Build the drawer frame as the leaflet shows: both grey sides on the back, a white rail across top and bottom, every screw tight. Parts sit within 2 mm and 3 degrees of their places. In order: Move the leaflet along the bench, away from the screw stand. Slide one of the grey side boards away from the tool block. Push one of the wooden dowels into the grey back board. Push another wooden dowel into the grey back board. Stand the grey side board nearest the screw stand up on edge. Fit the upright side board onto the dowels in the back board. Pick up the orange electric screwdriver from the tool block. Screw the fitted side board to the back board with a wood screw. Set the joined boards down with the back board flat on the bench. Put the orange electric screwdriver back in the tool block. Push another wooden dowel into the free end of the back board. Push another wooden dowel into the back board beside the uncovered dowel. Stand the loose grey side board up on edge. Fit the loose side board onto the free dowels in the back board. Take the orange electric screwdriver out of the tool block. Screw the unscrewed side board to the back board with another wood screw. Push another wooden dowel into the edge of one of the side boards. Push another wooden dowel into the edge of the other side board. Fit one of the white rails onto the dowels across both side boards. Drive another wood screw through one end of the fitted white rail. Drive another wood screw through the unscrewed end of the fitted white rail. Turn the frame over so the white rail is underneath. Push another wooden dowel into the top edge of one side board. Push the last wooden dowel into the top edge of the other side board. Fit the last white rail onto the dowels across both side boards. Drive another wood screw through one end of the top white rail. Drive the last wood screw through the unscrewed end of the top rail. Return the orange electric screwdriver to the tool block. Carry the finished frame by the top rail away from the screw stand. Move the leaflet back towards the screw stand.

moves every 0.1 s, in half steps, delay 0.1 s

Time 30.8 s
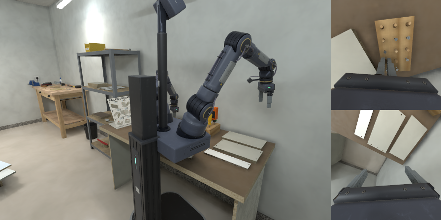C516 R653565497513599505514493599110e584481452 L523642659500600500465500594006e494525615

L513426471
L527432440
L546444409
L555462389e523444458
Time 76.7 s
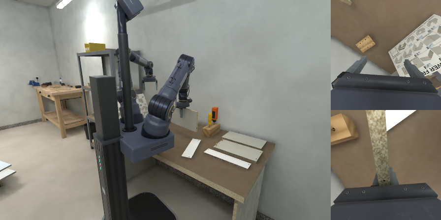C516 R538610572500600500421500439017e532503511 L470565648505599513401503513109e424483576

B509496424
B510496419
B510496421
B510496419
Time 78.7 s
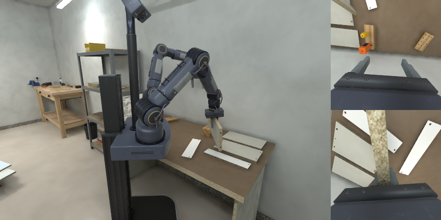C516 R584607512515597518401514507017e539498457 L572552603508599506426502567085e492482576

R523466528551528469500 L545408409495500505472
R526468530556528470500 L553422395495502505500
R526470530558526472500 L556438389495502505500
R525472528560522473500 L559458384495500507500
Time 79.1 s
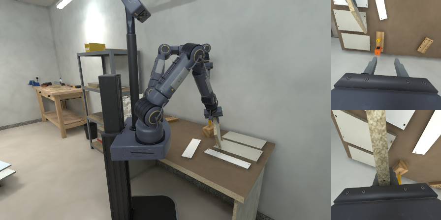C516 R589601518541578547410526535017e534492455 L582534584505600502426502567050e500483574

R526472530563520475500 L562472378495500507500
R527474528563518477500 L562492378495500505500
R527474528565516476500 L562510376495500505500
R525476526563512479500 L558528380495500505500
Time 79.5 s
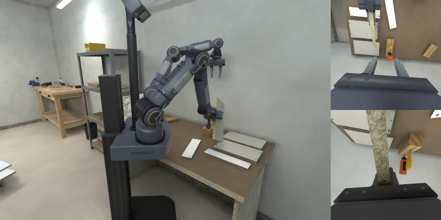C516 R595596525560542568421519558017e540499458 L596530559500600499426501567050e517487567

R523480524560508481500 L557540384495500505500
R515496518550504485500 L554556391494500503500
R508516511537502490500 L551572398494502503500
R503530506519500493500 L545586409495502505500
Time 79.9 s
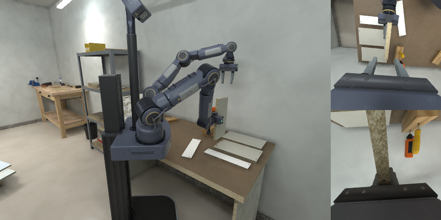C516 R599595529567506574426502567017e553516458 L608540536496600495426500567050e533496555

R500534502508500497500 L540598418495500505500
R498522498 L534606429494500503500e552562473
R498504498 L527602445494500503500e544558482
L517582460494500503500
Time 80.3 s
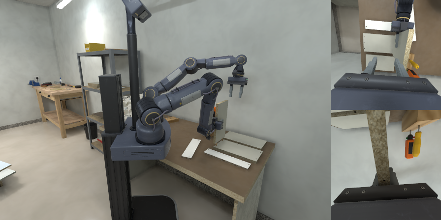C516 R600601530567500574426500567017e558527459 L617561519492599492426500568050e545507546

L509556472
L504526485498500500500
hold
L498498500
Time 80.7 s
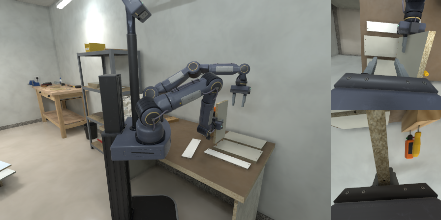C516 R600601530567501574426500567017e558527460 L620572514491599489426500567050e550514544

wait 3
R498496498
hold
R500496498
hold
hold
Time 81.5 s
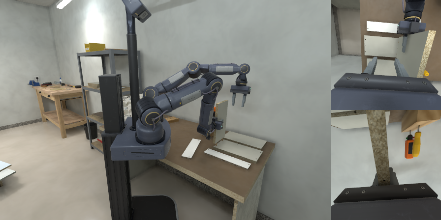C516 R600601530567501574426500567017e558527459 L620572515491599489426500567050e550514544

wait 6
R498496498 L495498497
hold
hold
hold
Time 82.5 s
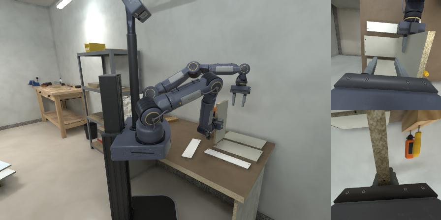C516 R600601530567501574426500567017e558527459 L620572514491599489426500567050e550514544

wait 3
L480490503504500497500
R500498500 L461478511507500493500
R498500502 L438466517512498488500
R498500502 L426462527514498487500
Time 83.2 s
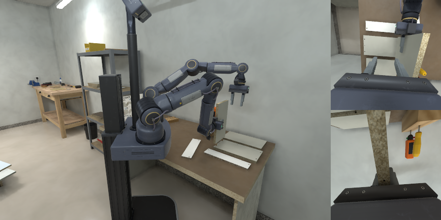C516 R600601530567501574426500567017e558527459 L616570515493599492426500567050e546508546

R500500500 L431474547510500490500
R502500500 L446490562507500495500
R502500500502498498500 L466502559
R500498500 L481502540
